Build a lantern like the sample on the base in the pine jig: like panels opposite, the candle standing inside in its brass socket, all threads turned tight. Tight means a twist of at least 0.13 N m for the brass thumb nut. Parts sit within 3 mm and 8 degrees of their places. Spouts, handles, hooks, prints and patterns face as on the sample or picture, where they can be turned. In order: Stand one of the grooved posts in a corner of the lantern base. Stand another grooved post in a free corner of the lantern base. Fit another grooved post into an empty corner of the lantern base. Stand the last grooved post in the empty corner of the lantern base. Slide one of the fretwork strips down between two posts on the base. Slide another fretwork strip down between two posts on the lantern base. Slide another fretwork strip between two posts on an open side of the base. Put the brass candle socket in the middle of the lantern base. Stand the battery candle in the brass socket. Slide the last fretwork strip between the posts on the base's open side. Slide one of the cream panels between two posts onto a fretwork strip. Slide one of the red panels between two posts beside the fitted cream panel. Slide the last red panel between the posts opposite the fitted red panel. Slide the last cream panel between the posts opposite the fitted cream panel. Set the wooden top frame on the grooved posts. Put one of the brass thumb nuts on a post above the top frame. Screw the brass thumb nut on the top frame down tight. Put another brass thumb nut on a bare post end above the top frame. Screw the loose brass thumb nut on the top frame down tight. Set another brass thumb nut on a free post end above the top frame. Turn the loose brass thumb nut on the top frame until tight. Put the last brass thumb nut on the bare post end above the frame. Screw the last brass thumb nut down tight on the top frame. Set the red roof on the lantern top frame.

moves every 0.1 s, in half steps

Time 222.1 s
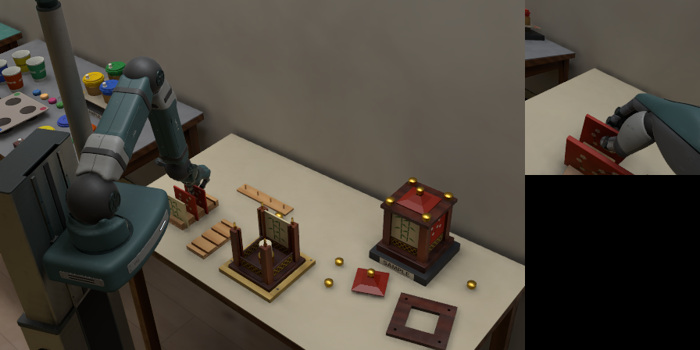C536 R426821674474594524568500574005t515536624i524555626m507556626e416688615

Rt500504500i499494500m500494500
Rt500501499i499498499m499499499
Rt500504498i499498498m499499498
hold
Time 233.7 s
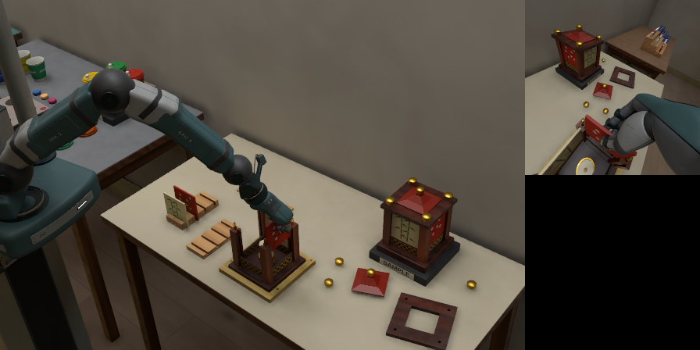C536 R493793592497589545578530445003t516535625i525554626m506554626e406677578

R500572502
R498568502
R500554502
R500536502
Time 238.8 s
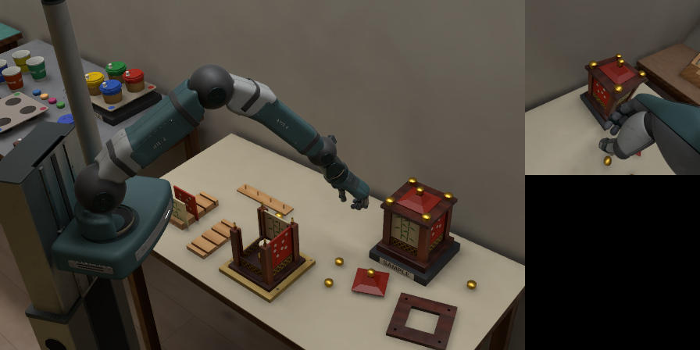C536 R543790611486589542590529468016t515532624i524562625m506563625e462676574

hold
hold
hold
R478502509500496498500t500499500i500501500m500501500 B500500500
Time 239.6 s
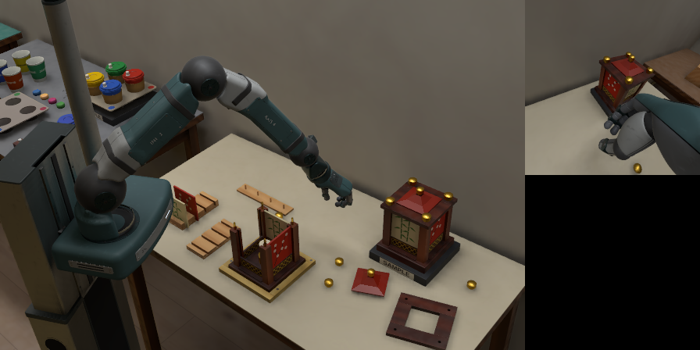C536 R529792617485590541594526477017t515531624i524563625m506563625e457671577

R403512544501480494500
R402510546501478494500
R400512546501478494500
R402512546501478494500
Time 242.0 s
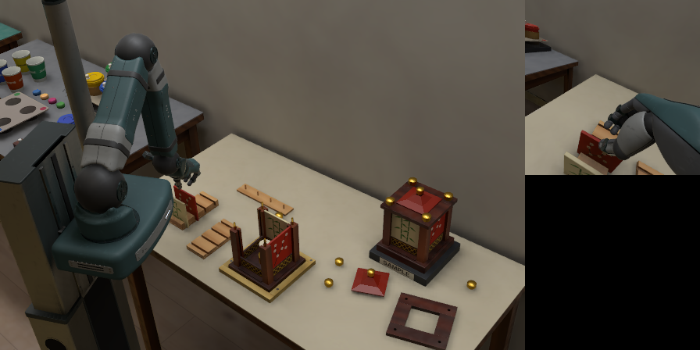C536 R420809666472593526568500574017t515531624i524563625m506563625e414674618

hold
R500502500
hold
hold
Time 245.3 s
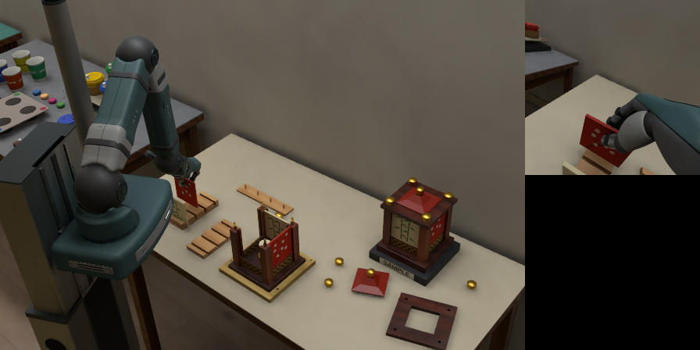C536 R420810670472593526567500574002t515538625i523556626m507555625e414676619

R510482554
R507490537
R503494519
hold
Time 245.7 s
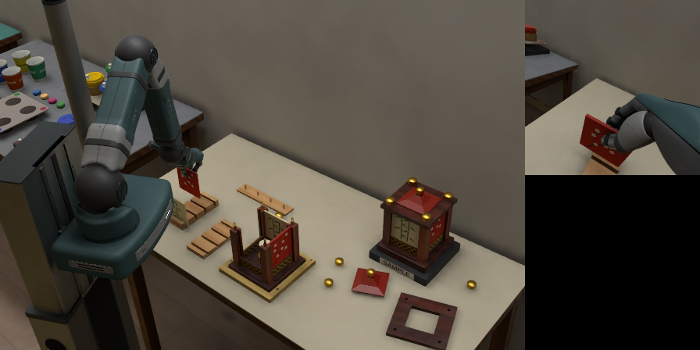C536 R422807679472592525567500574002t515538625i523556626m507555625e414675618

hold
hold
B497500498
B488500493
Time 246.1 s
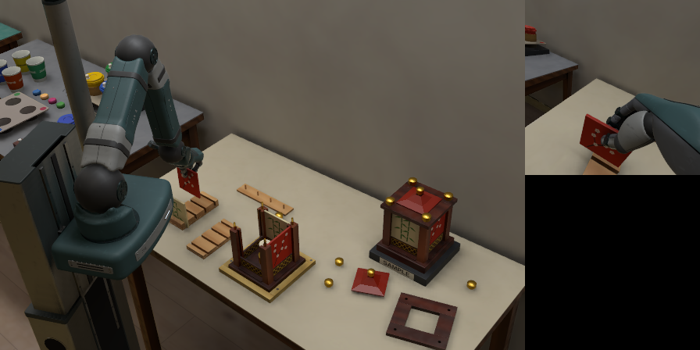C536 R422807679472592526567500574002t515538625i523556626m507555625e413675618

B476500485
B463501477
R498500500 B452501471
B443502466
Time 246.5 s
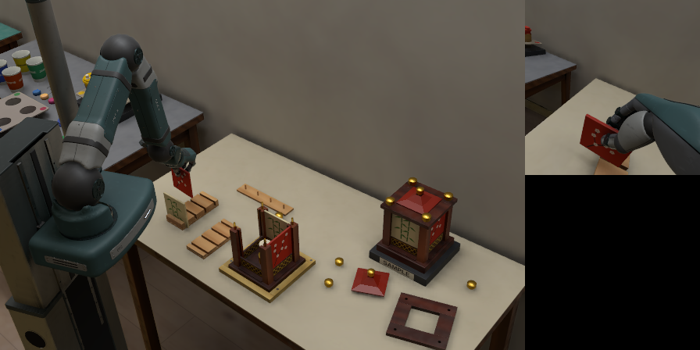C536 R415807681474592528573500569002t515538625i523556626m507555625e404675621

B438502463
B435502460
B435502461
B438502461
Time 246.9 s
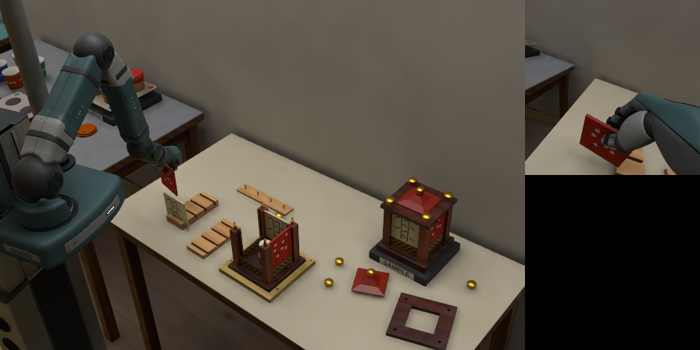C536 R403807685477592531580500560002t515538625i523556626m507555625e386675627

B444502465
B452502471
B462501478
B474501486
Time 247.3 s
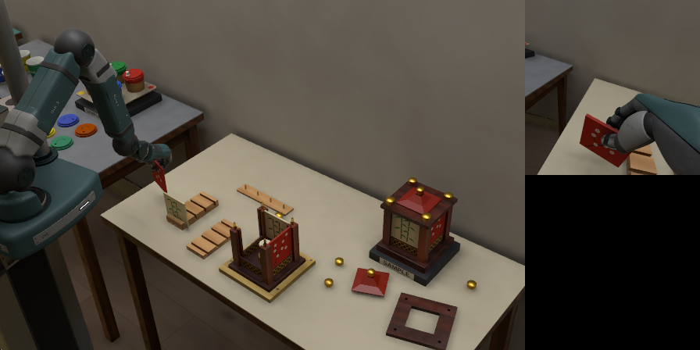C536 R396807690480593532585500553002t515538625i523556626m507555625e373675633

Rt501506498i500497499 B487500492
hold
hold
R500500500
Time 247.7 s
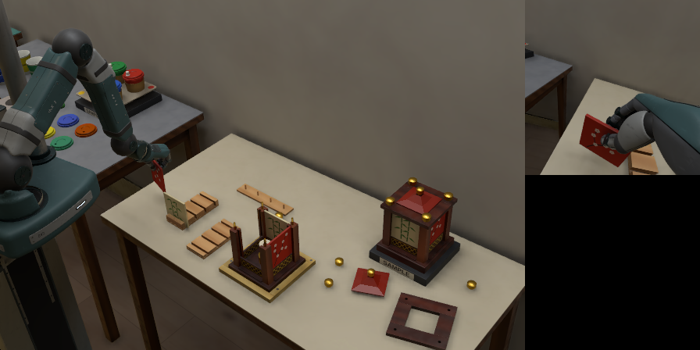C536 R396807690480592532585500552002t516538625i524556625m507555625e370675634

hold
hold
R500498500
hold
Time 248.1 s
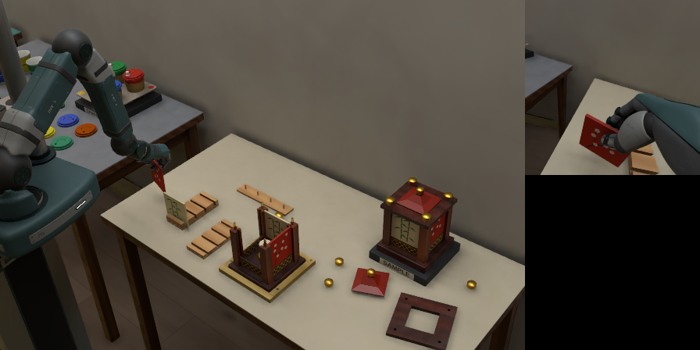C536 R395807690480592532585500552002t516538625i524556625m507555625e370675634

hold
R518494486500508502500
R543486470499516506500
R565480455499524508500
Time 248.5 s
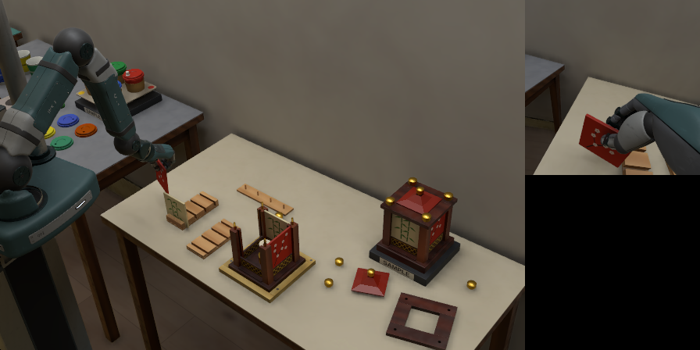C536 R401805686480592534589503546002t516538625i524556625m507555625e372674632

R579476445499530510500
R584474439501532510500
R586472438501532510500
R586474434501532510500
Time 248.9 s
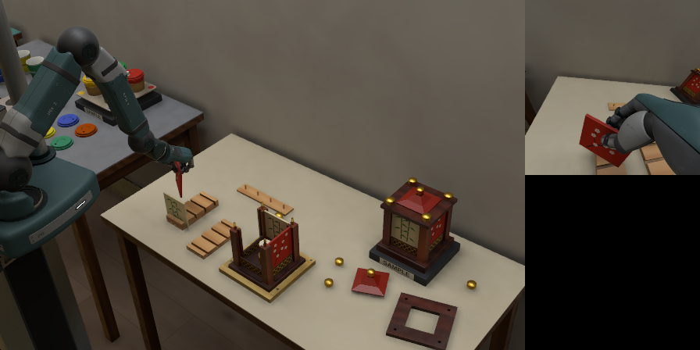C536 R418800674481590538597510524002t516538625i524556625m507555625e378669623

R585474431501532510500
R581474429501532510500
R581474427501532510500
R580474425501532508500
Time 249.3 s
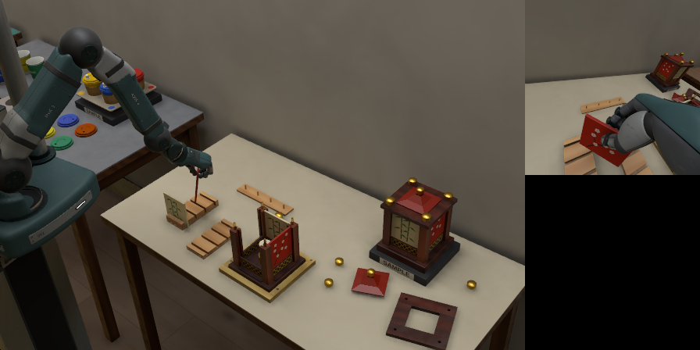C536 R435795660484589543599517500002t516538625i524556625m507555625e383665612

R578474424501532508500
R574474422503532508500
R570472419503532508500
R571472415503532508500
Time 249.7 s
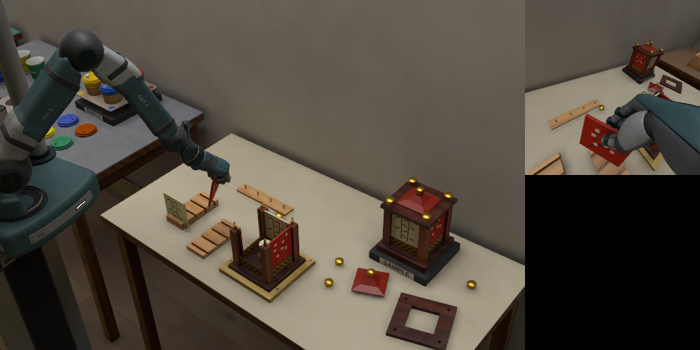C536 R450789644490587548594524477002t516538625i524556625m507555625e386663603

R567474415503532510500
R565474414503532508500
R563474412503530508500
R561474412503530508500
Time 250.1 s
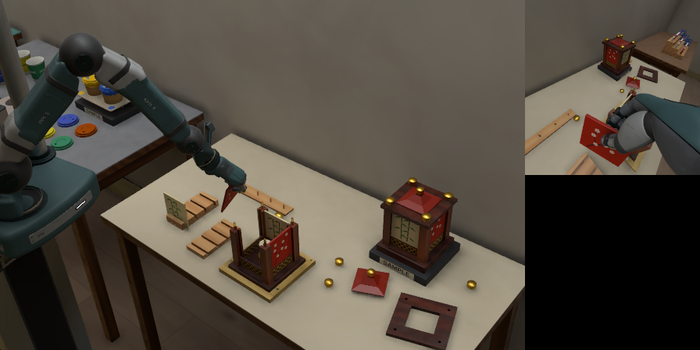C536 R464784626495586552585531457002t516538625i524556625m507555625e389661593

R559474412503530508500
R555476413503530507500
R548480420503526507500
R535496440501520504500
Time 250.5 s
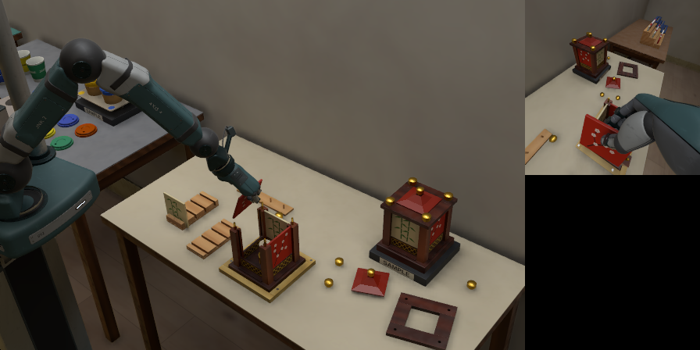C536 R475779610501584554573536442002t516538625i524556625m507555625e391661586

R524512461502512502500
R511518481
R503514492
R501508496
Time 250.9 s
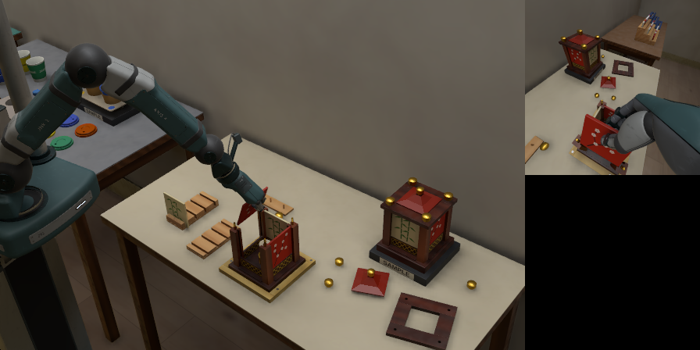C536 R477782607503584555570537440002t516538625i524556625m507555625e394664584

R500504498500500500500
hold
hold
hold
R498502502500498500500
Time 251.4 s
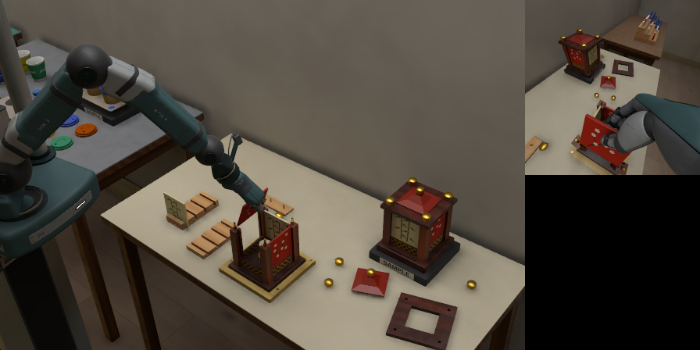C536 R477783606503584554570537439002t516538625i524556625m507555625e394664584

R497506504498496500500
R497506504
hold
R498502500
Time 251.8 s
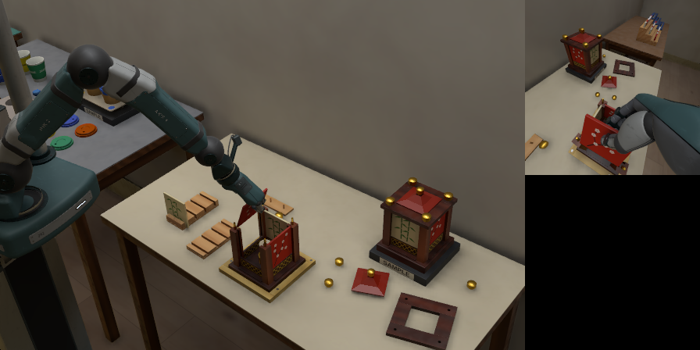C536 R477784607502584554572537441002t516538625i524556625m507555625e394664584

R500504500
R500504500
R500502498500500502500
R502502498499500506500
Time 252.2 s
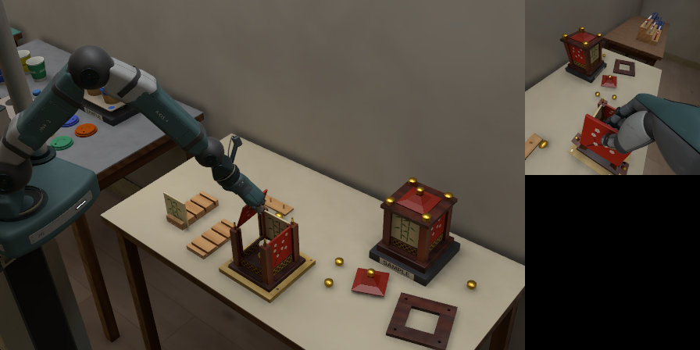C536 R477784607501584554571537440002t516538625i524556625m507555625e395665584

R504504499499500508500
R506504499
R507502497
R504502499
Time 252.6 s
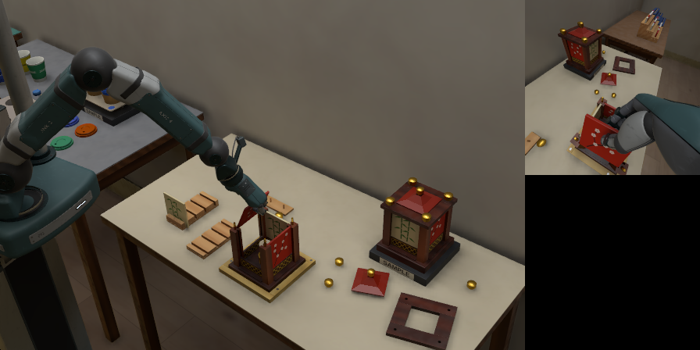C536 R478785607498585553570539440002t516538625i524556625m507555625e396666584

R500504500
hold
hold
hold
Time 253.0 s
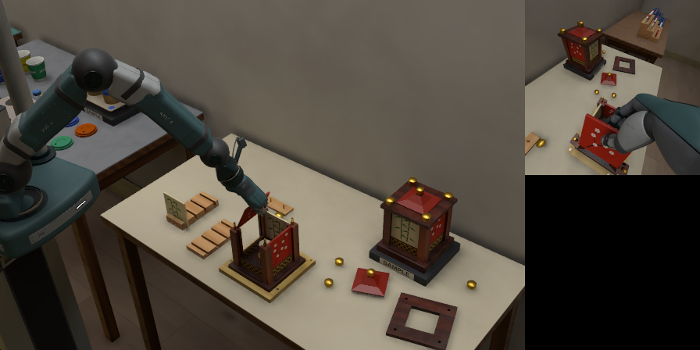C536 R478786607498585553570539440002t516538625i524556625m507555625e397667584

hold
hold
hold
hold
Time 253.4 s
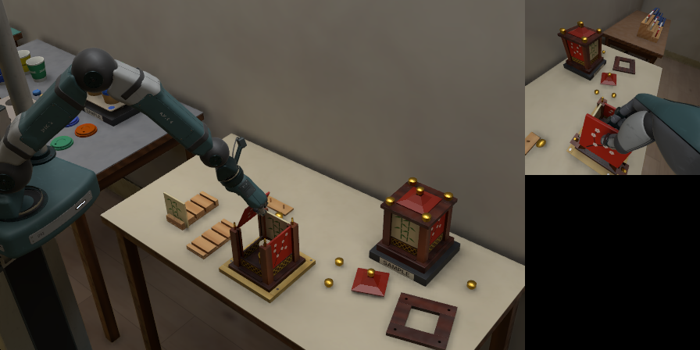C536 R478786607498585553570539440002t516538625i524556625m507555625e397667584

R491498507498492498500
R482496516497486493500
R479498519495484493500
R479504519497486493500
